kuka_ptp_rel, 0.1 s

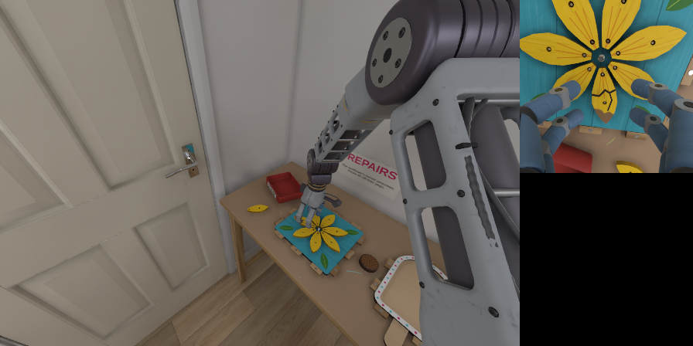R joints -16 44 104 0 33 -140, 795 157 59, -1 0 -100, -92 40 0, 54, tips 18 -35 146, 18 35 147, -18 35 147, -18 -35 146. Torso joints 449. Head 15 37. Camera 278 213 634, 77 20 -60, 26 -97 0

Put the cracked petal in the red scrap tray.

PTP_REL {A1 -0.57, A2 0.99, A3 -1.16, A4 -0.54, A5 0.32, A6 0.26}
GRIP(54.1)
